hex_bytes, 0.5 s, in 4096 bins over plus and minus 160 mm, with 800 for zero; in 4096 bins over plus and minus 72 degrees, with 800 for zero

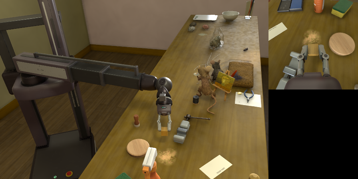R 67 659 733, -9 54 -84, -99 0 11, 25. Camera 735, -5 53 84, 100 8 0

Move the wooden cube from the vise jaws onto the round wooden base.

895B7A92A9BF7E86DAC6B
